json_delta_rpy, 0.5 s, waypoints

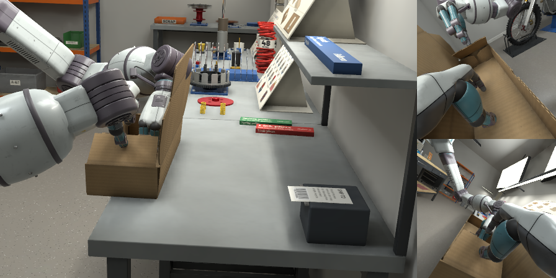R 643 -163 881, 2 56 -83, 3 83 56, 24, tips 21 28 153, 22 90 155, 9 54 93. L 668 5 763, -10 0 -99, 0 100 0, 44, tips 22 -14 153, 21 -102 155, 8 -54 93. Base. Camera 867 -1323 1221, -3 96 -29, 100 5 4

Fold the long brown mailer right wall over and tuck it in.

{"right": {"position": {"x": -2.8, "y": -108.4, "z": 10.4}, "rotation": {"roll": 0.2, "pitch": 0.1, "yaw": 0.0}, "grip": 0.22, "thumb": {"thumb_x": -0.1, "thumb_y": -2.9, "thumb_z": 0.0}, "index": {"index_x": -0.2, "index_y": -0.1, "index_z": 0.0}, "middle": {"middle_x": -0.1, "middle_y": 0.1, "middle_z": -1.2}}, "left": {"position": {"x": -0.8, "y": 0.4, "z": -13.0}, "rotation": {"roll": -0.5, "pitch": 0.3, "yaw": 0.4}, "grip": 0.25, "thumb": {"thumb_x": 3.0, "thumb_y": -3.5, "thumb_z": 0.7}, "index": {"index_x": 0.1, "index_y": 1.3, "index_z": 0.1}, "middle": {"middle_x": -0.3, "middle_y": -0.1, "middle_z": -0.4}}, "base": {"forward": -0.2, "left": 0.0, "turn_left": 0.0}}
